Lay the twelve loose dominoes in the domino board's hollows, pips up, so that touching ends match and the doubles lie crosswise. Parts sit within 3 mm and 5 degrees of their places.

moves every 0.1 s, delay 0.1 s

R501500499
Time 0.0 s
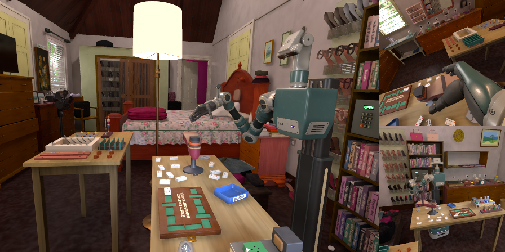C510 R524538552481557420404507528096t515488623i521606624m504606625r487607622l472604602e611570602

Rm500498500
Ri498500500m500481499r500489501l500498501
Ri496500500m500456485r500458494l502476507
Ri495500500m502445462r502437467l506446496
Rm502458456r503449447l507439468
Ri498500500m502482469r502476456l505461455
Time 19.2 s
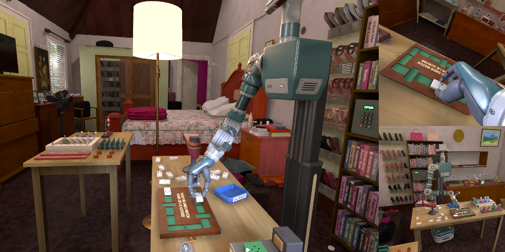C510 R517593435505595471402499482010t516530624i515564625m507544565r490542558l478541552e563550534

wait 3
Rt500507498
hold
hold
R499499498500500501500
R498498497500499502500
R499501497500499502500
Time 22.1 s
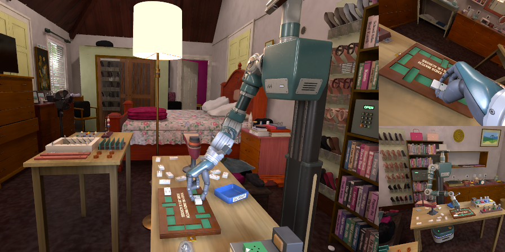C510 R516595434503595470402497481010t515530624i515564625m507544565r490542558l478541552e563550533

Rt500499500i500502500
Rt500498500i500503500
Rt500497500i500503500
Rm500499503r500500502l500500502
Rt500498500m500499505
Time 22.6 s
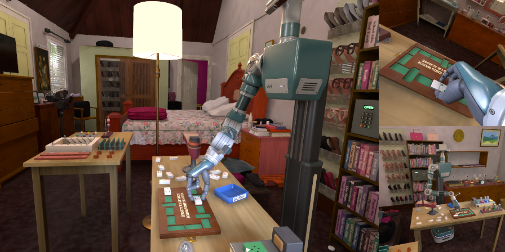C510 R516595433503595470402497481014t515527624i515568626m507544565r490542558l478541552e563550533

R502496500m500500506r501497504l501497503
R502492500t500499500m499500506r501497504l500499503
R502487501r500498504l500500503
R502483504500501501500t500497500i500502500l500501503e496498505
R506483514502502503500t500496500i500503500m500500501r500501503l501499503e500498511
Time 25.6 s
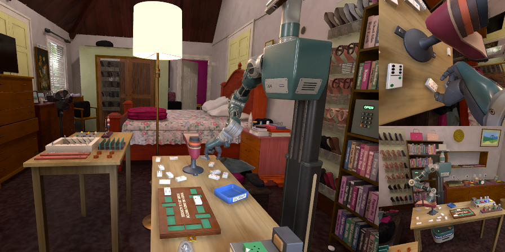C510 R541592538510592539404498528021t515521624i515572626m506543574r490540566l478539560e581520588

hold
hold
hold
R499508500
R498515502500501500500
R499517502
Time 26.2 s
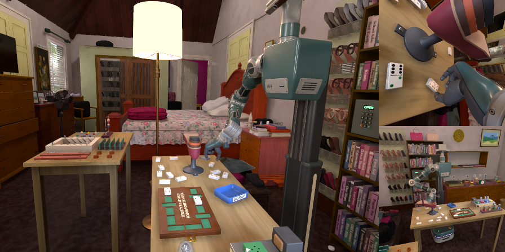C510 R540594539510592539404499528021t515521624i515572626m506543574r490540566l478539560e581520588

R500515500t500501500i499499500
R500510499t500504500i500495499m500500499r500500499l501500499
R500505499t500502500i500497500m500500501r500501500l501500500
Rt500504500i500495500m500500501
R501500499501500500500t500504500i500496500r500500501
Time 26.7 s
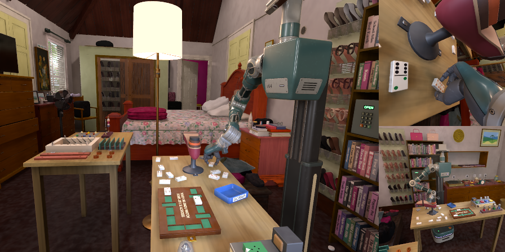C510 R540600539511592538404499529017t515524624i515569625m506543574r490540566l479539559e582522586

Ri500495500
Rt500503500i500495500
Rt500503500i500495500
Rt500499500i500499499
Rt500504499i500495498m500500499r500500499l500500499
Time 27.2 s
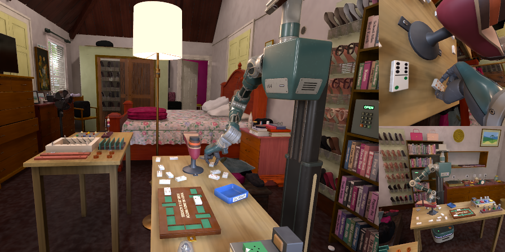C510 R540600539511591539404499529011t515528624i515564626m506543575r490540566l479539560e582523586

Rt501507498i501493498m500500497r500500497l500500497
Ri501494499
R500496500m500500497r500500497
R500492499m500500497r500500497l500500498
R501486497m500500497r500500497l500500498
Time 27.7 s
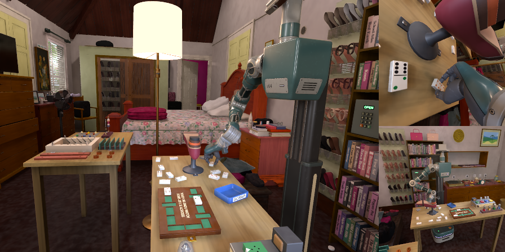C510 R540599539511591539404499529010t515528624i516563625m506543571r490540563l479540557e582522586

R502482493500498500500t500506499m500500497r500500497l500501498
R504480484500493500500m500500497r500500497l500501498
R506481473501488500500
R506482463501484500500m500500497r500501498l500501498e495511491
R503485457500481500500e493515487
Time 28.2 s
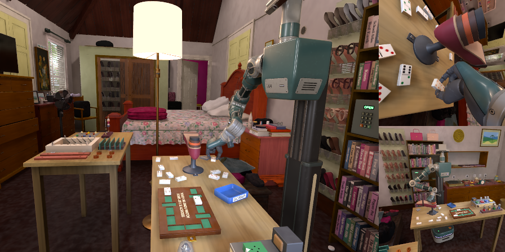C510 R541589531506591541401498517010t515528624i516563625m506544567r490540559l478541554e581522586

R499490456500480500500e492517484
R496495456500481500500m500501499r499502499e491517482
R492497457500481500500
R488497459500480500500
R486495460499480500500
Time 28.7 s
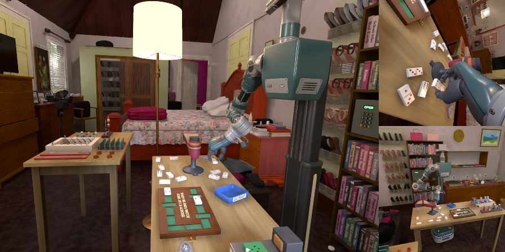C510 R539585508490591541402498481011t515528624i516563625m506544565r490542557l478541552e577532577

R484494462499481500500
R482494463499481500500
R481494463500480500500
R481495463500480500500e475500488
R481497464499481499500
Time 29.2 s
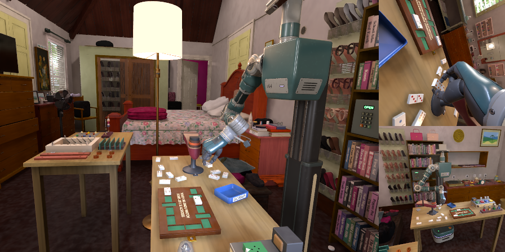C510 R529582488476591535416498447011t515528624i516563625m506544564r490542557l478541552e567536568

R480497464499481499500
R480497464499480500500
R480498465499480500500
R481499465499481500500
R481500465499481499500
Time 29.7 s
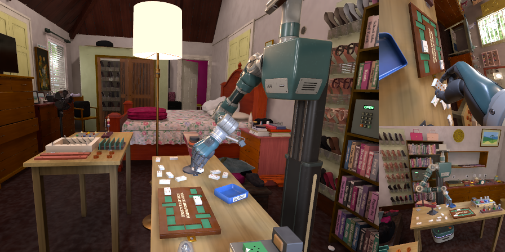C510 R517580468466591524440498420011t515528624i516563625m506544564r490542557l478541552e555536560

R480501464499480499500
R479502465499480500500e472490484
R479503465499480500500e471488482
R480504465500480500500
R480505465500481499500
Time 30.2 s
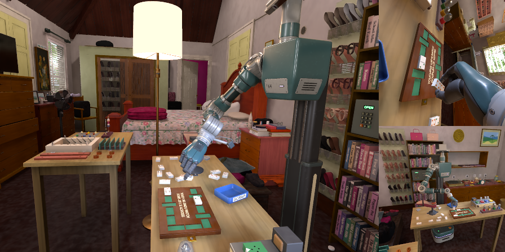C510 R506582449460591510473499404011t515528624i516563625m506544564r490542557l478541552e540532551

R481507466499482499500
R482510468499482500500
R484512473499484500500
R486513477499487500500
R489512481499490500500
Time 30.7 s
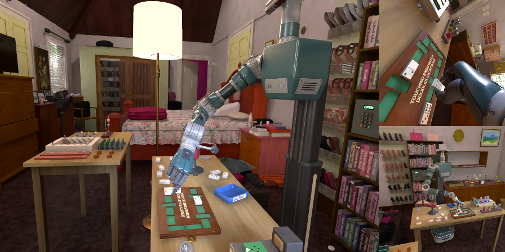C510 R496587432459591497505499400011t515528624i516563625m506544564r490542557l478541552e528526537

R493510485500492500500
R495507490500494500500
R497504494
R500502497500499500500
R502500499500499500500
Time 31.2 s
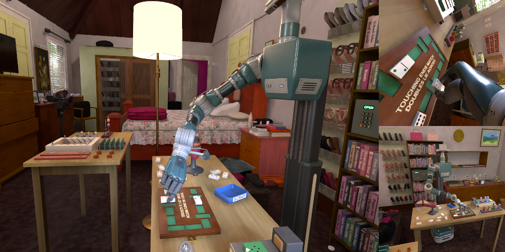C510 R492592426460591492516498401011t515528624i516563625m506544564r490542557l478541552e523522529

hold
hold
hold
hold
hold
R502500499
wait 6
R503501501501501502500
R504503502502502503500
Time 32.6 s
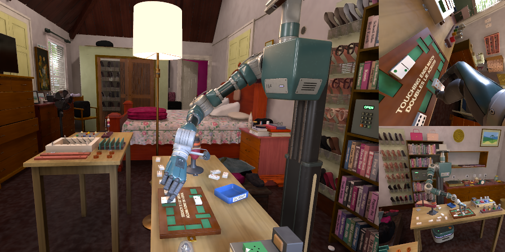C510 R492592425460591492517498401011t515528624i516563625m506544564r490542557l478541552e523522529

R504505502
R502506501
R501505500
R501504499
R501503499
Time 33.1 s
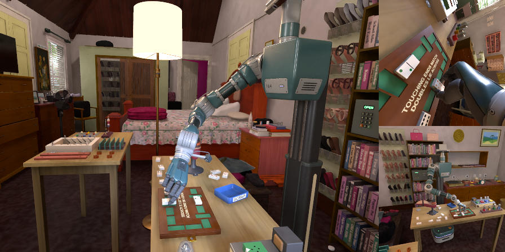C510 R493594426457590494515500401011t515528624i516563625m506544564r490542557l478541552e525524529

R501503500
R502502500
hold
hold
hold
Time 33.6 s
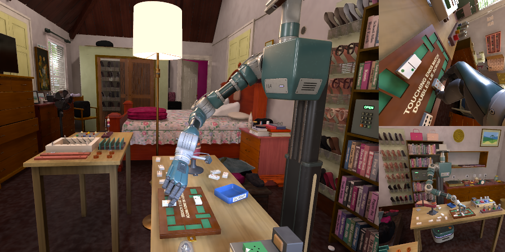C510 R493596426457590494515500401011t515528624i516563625m506544564r490542557l478541552e525525529

hold
Rt501503499i500497499
Rt499500500i500499500
Rt500499500i500501500
Rt500498500i500502500
Rt500498500i500502500
Rt500497500i500503500
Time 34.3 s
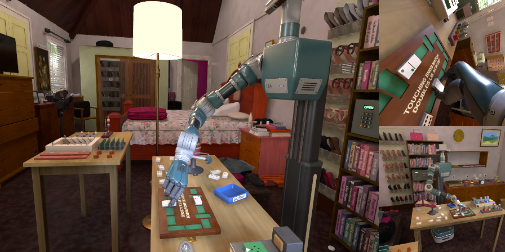C510 R493596426457590494515500401014t515526624i516565626m506544564r490542557l478541552e525525529

Rt500499500i500504500m500500502r500500502l500499502
R501499500t500499500m500501504l501498503
R501496499m500500506r500498506l500499502
R501491499m500500506l501498503
R502486501m500500503r500500503l501498503
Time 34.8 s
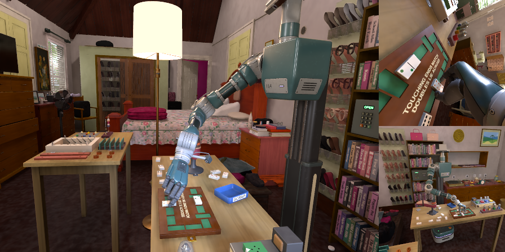C510 R493594426457590494515500401018t515525624i516569626m506545569r490541561l478540555e525524529

R504483504500501500500t500497500i499503500m500500502r500500502l501499503
R510483512500504499500m500500502r500500502
R517484521500507499500
R524485531500509500500r500500502l500500501
R528486537500511500500m500499501e518506538
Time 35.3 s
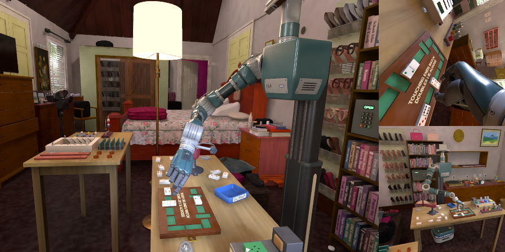C510 R498586433458591497508500400022t515522624i515572626m506544573r490541565l479538558e526524537

R530489541500513500500l500501501e522505539
R531492541501513500500
R532496542501513500500
R532499542500513499500
R531502542500513499500
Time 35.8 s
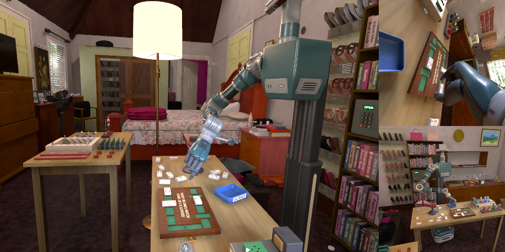C510 R514581456459591506484499401021t515522624i515572626m507544574r490541566l479539559e539527557

R531504542501513500500
R531507542501513500500
R531510541500513500500
R529512539500512500500
R527512536501511500500e524488523
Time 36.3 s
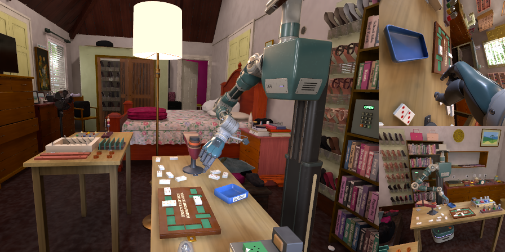C510 R530585479463592514461499408021t515522624i515572626m507544574r490541566l479539559e557526575

R522511531501509500500
R519511525500508500500
R516510520500506500500
R512509515500505500500
R508506510
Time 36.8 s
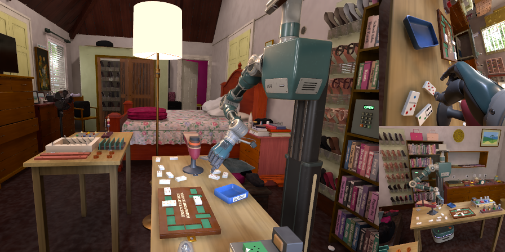C510 R540591494466592520448499415021t515522624i515572626m507544574r490541566l479539559e568521584

R505504506501502500500
hold
hold
R501500499500500500500
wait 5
R500499499
hold
R500500499
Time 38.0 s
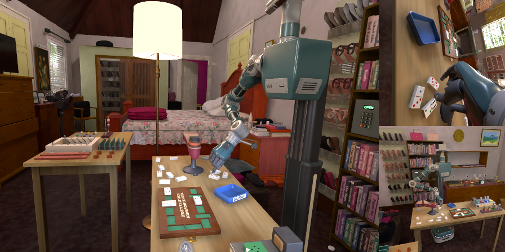C510 R541592497466592521445499416021t515522624i515572626m507544574r490541566l479539559e570520586

hold
R500500499
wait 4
R499505497
R497511494500501500500
R497514494
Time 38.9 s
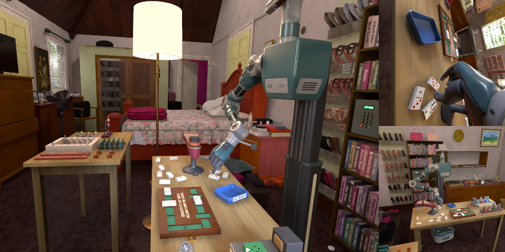C510 R541594496466592521445499416021t515522624i515572626m507544574r490541566l479539559e570520585

R498514497i500499500
R500510499t501504500i501494499m500500499r500500499l500500499
R501505500t500502500i500497500m499500500r500499500l501500500
R501502499t500504500i500495500
R501501499500500501500t500504500i500496500m500500501l500500501
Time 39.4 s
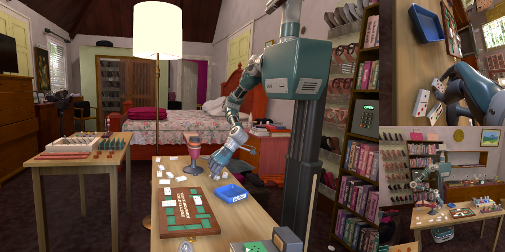C510 R540599495467592521445499417017t515524624i515569625m506543574r490540566l479539559e570524583

Ri500495500
Rt500504500i500495500
Rt500504500i500495500
Rt499500500i500498500
Rt501504499i501495498m500500499r500501498l501500499
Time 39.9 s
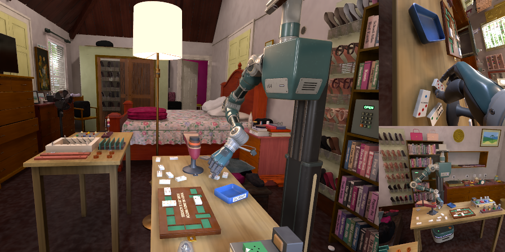C510 R540599495466592521445498417011t515528624i515564626m506543574r490540566l478539560e571524583

Rt501506498i501493497m500500497r500500497l501500497
R500499500t501509498i501492498r500500497
R500496499m500500497r500500497l501500497
R500491499m500500497r500500497l500500498
R501487497m500500497r500500497l500500498
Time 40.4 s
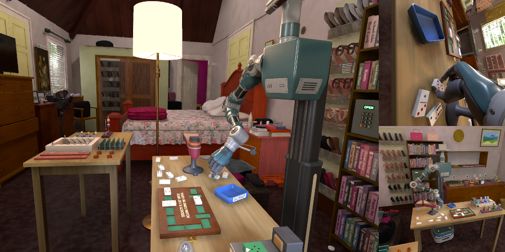C510 R540598495466592521444498417010t515528624i515563625m507544571r490540563l479539556e571524583

R500483494500499500500m500500497r500500497l500500498
R497482484501496500500
R494482472501493500500m500500497r500501498l500501498e484508488
R492483460500490499500
R490484453500488499500
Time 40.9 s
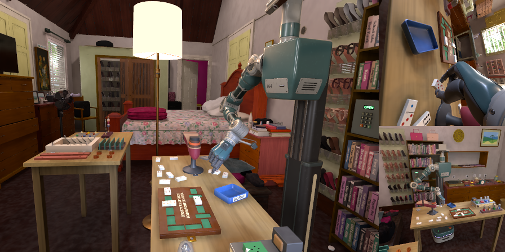C510 R538589487464591519451499413010t515528624i515563626m507544567r490540559l479540553e567525581

R490486449500487500500m500501498r500501499l500501499
R490488448500486500500
R490491448500486500500
R489494448500487500500e471510461
R489497448500487499500
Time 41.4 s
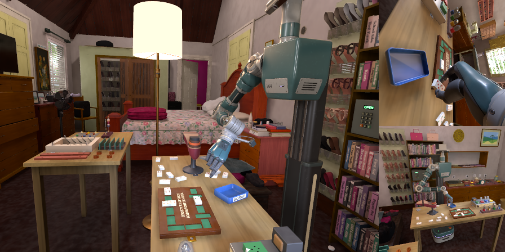C510 R532583459461591510474500403011t515528624i515563626m507545564r490541558l478541552e555535562

R489499448500486499500
R490502448499486500500
R490505449499487500500
R491508452500488500500
R491510455500488500500
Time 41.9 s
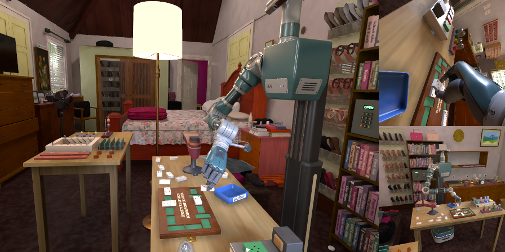C510 R526584431460592501498501400011t515529624i515563626m507545564r490541558l478541552e541537539

R493511462499490500500
R494511468499492500500
R496511476499493500500
R497509481500495500500
R498506487500497500500e494495487
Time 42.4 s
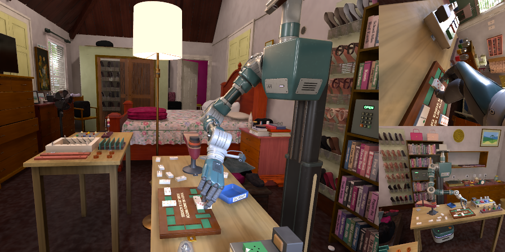C510 R522590414460591495515501401011t515529624i515563626m507545564r490541558l478541552e536536522

R499504492500498500500
hold
hold
hold
hold
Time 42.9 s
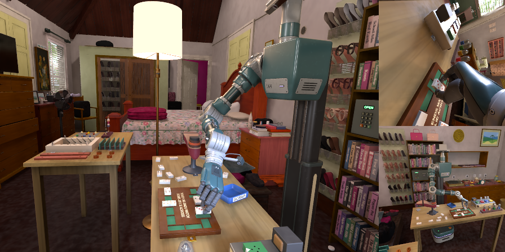C510 R521592411460592494517501401011t515529624i515563626m507545564r490541558l478541552e534534518

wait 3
R502503499500500501500
R503506500500499502500
R503507500
R501506500
R501505499
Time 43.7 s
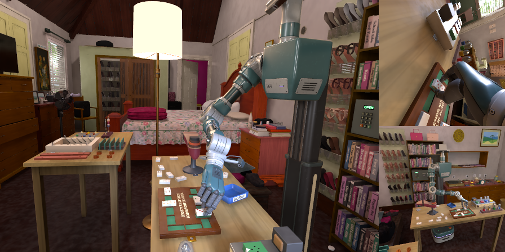C510 R522594411459591493518501402011t515529624i515563626m507545564r490541558l478541552e535535519

R501503499
hold
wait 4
Rt500504499i501496499
Rt499500500i500499500
Rt500499500i500501500
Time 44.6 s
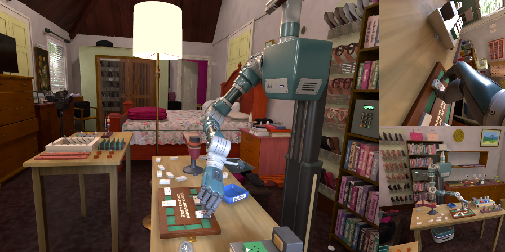C510 R522595411459591493518501402011t515528624i515563626m507545564r490541558l478541552e535535518

Rt500498500i499502500
Ri500502500
Rt500497500i500503500
Rt500498500i500504500m500500502r500500502l500500502
Rm500501504r500499504l501498503
